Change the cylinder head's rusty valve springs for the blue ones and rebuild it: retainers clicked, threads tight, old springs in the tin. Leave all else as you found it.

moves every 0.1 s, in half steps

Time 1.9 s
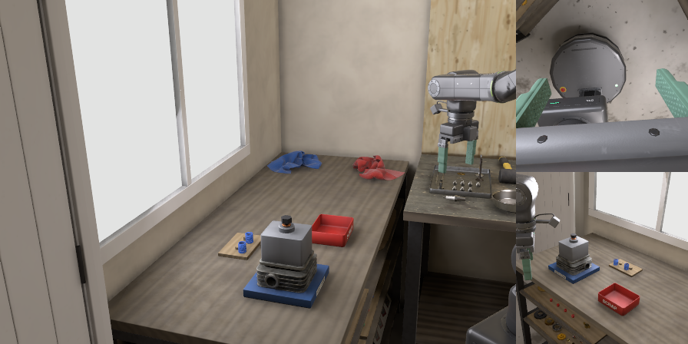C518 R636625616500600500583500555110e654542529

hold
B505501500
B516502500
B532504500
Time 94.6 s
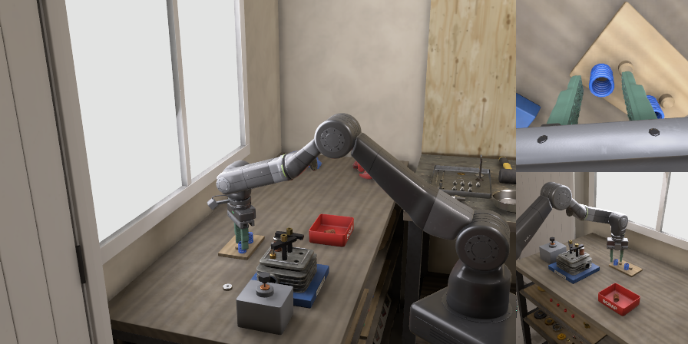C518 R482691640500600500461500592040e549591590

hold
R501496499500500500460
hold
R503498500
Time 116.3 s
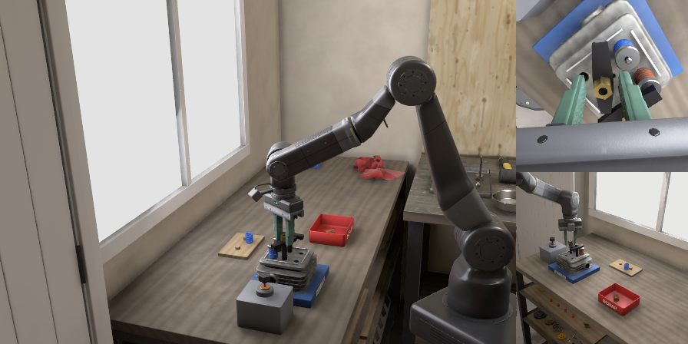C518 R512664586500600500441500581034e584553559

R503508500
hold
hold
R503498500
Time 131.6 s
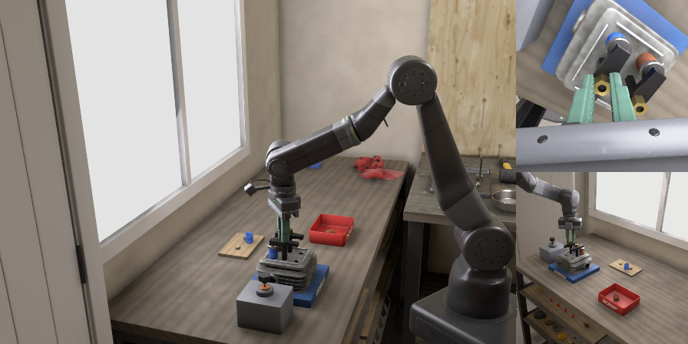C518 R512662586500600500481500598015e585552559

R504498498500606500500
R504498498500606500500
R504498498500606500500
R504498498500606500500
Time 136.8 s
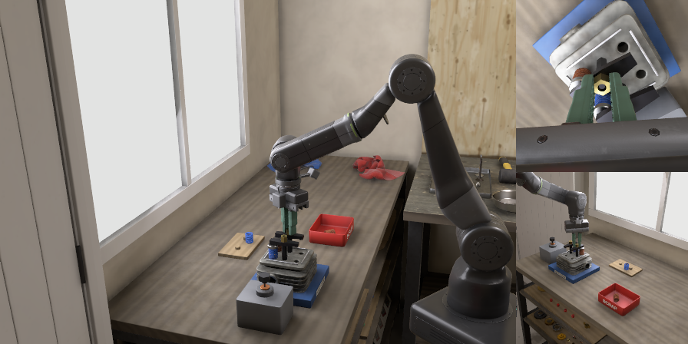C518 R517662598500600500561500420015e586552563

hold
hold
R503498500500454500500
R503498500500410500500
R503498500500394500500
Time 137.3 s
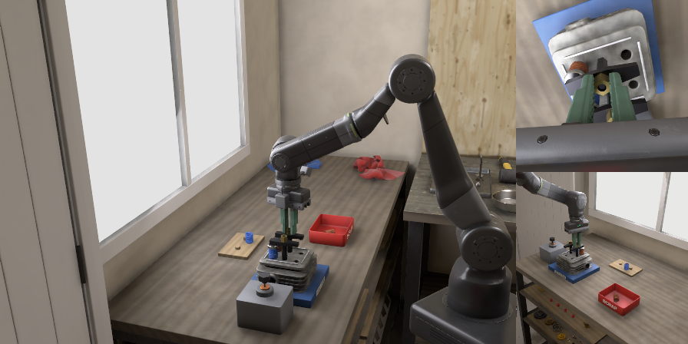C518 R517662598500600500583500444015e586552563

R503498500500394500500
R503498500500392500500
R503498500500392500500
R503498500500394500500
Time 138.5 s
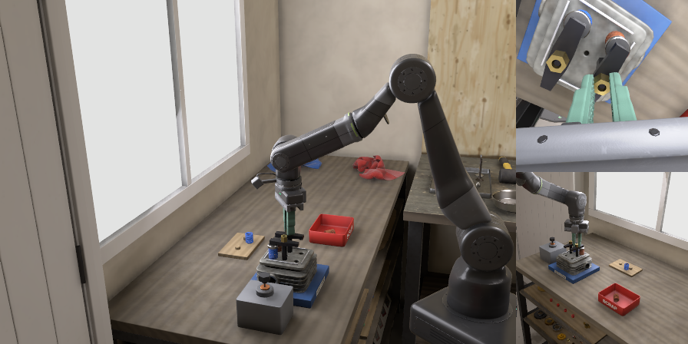C518 R516661597500600500466500594015e586552563

R503498500501392499500
R503498500501392499500
R503498500500394500500
R503498500500394500500
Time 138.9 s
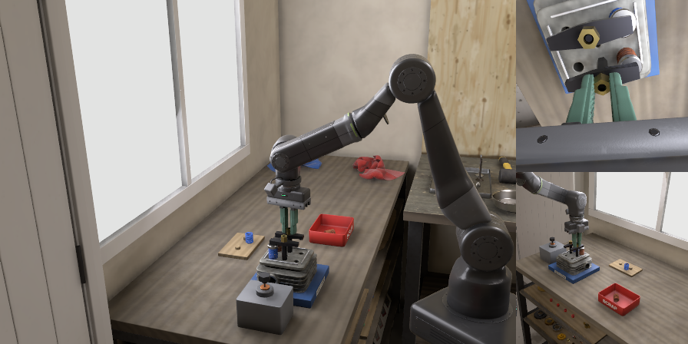C518 R516661597500600500413500550015e586552563

R503498500500392500500
R503498500500392500500
R503498500500392500500
R503498500500394500500
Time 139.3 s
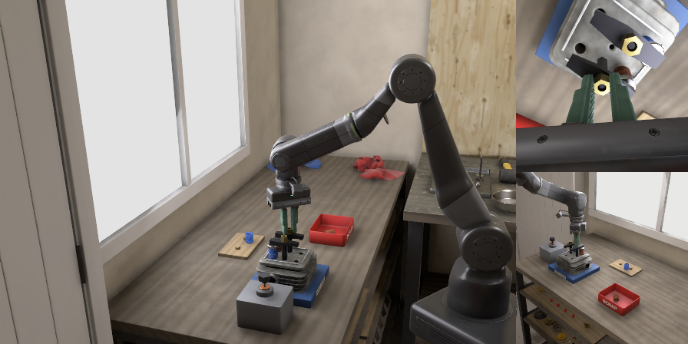C518 R516661597500600500407500462015e586552563

R503498500500394500500
R503498500500392500500
R503498500500400500511
R503498500500438500500
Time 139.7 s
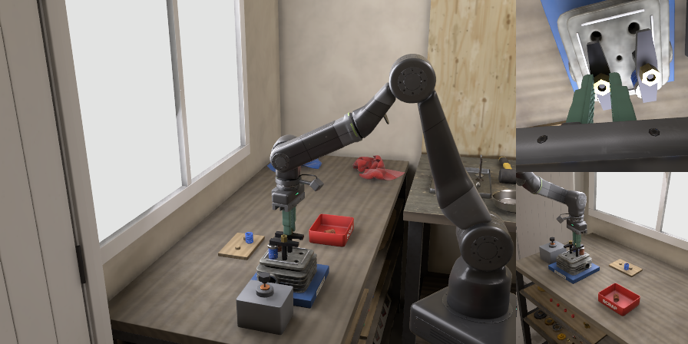C518 R517661597500600500452500413015e586552563

R503498500500478500500
R503498500500496500500
hold
hold
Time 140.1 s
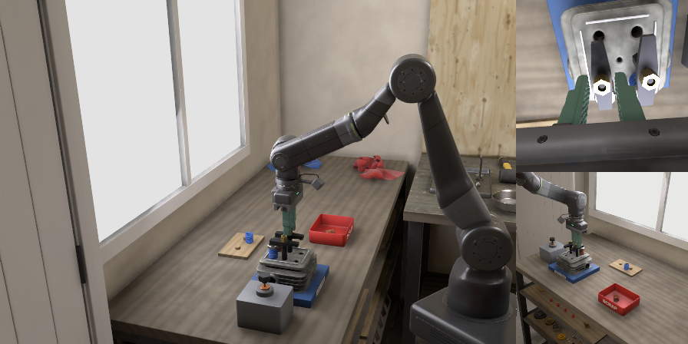C518 R517661597500600500461500408026e586552563

R503500500500508500500
R503500500500546500500
R503498500500584500500
R503498500500602500500
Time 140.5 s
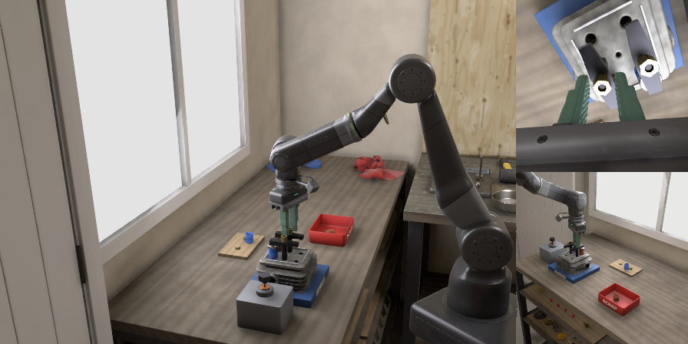C518 R517661597500600500427500432026e586552563

R503498500500608500500
R503498500501608501500
R503498500501608501500
R501498499500608500500
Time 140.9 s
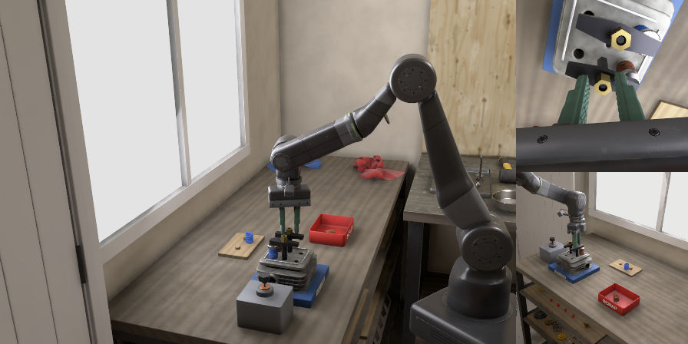C518 R517661597500600500400500507026e587552563

R500498500500608500500
R501500501500606500500
R503500500499606501500
R503498500499608501500
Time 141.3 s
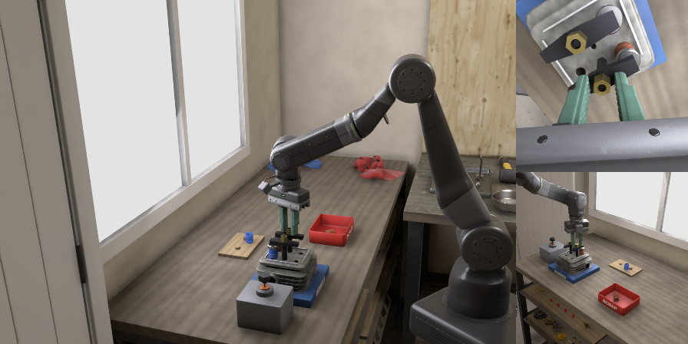C518 R516661597500600500435500576026e586552563

R503498500500608500500
R503498500500608500500
R503498500500608500500
R503498500500608500500
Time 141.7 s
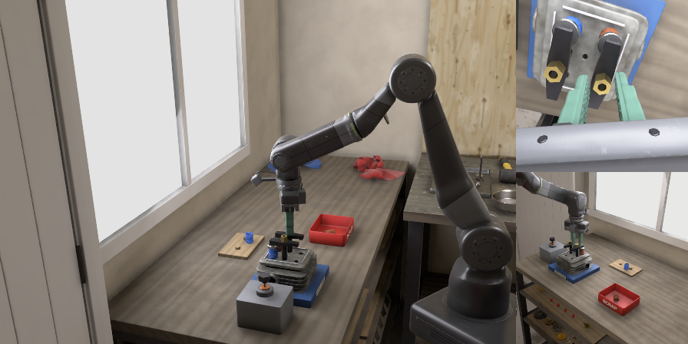C518 R517661597500600500511500599026e586552563

R503498500500606500500
R503498500500606500500
R503498500500608500500
R503500500500608500500
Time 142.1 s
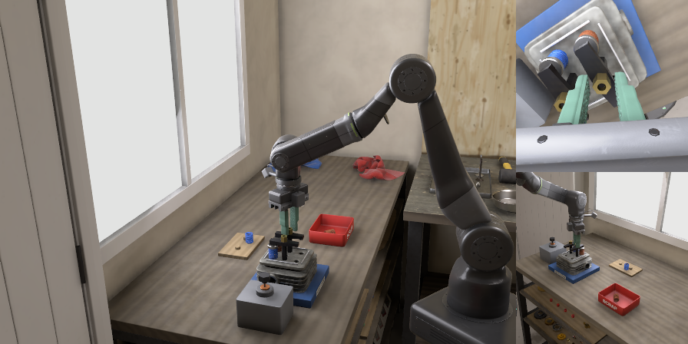C518 R517661597500600500579500561026e586552563

R503500500500608500500
R503498500500608500500
R501498499500606503500
R503498500500606503500
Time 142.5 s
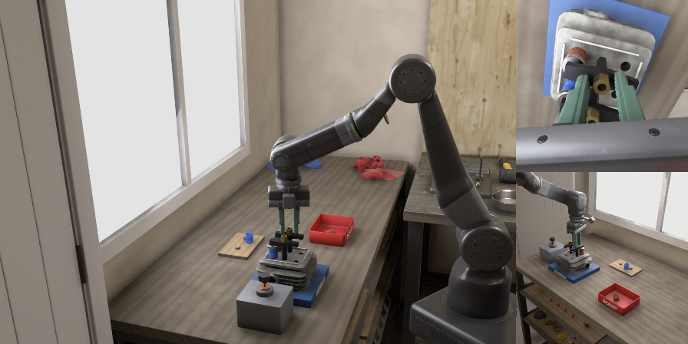C518 R517661597500600500599500486026e586552563

R503498500500608500500
R501498501500608500500
R500500500500600500500
R503498500500562500500
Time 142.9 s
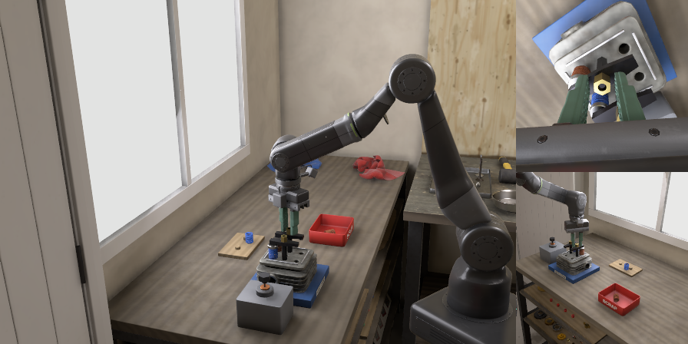C518 R516661597500600500563500422026e586552563

R503498500500522500500
hold
R503500500500500500474
hold
R503498500
hold
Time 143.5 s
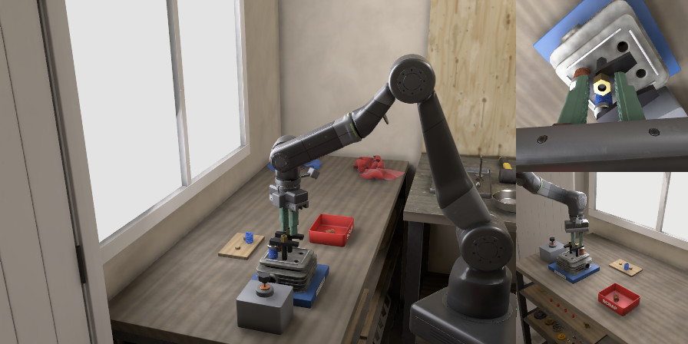C518 R516661597500600500560500420025e586552563

hold
hold
hold
hold
R503498500499456501500
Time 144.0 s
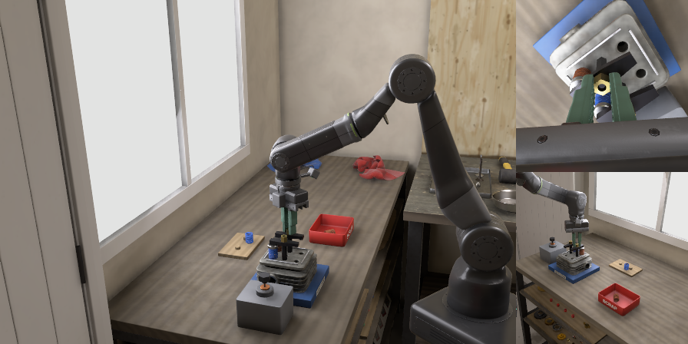C518 R516661597500600500563500422015e586552563

R503498500500414500500
R503498500500398500500
R503498500500396500500
R503498500500396500500
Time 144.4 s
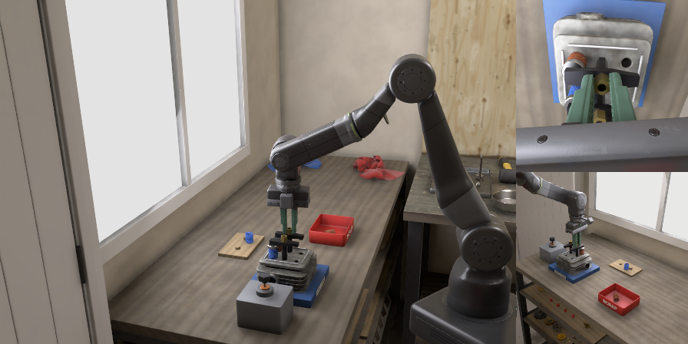C518 R516661597500600500599500487015e586552563

R503498500500396500500
R503498500500396500500
R503498500500396500500
R503498500500396500500
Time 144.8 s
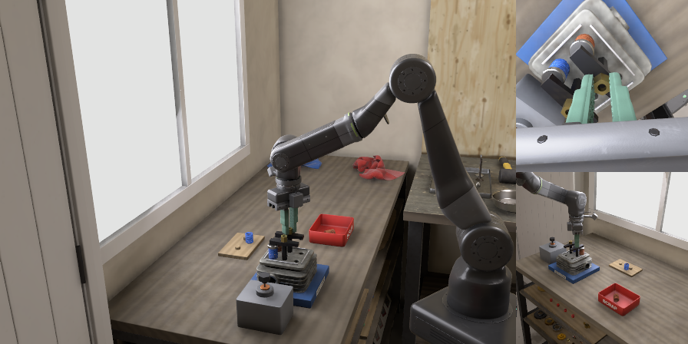C518 R516661597500600500579500561015e586552563

R503498500500396500500
R503498500500396500500
R503498500500396500500
R503498500500396500500
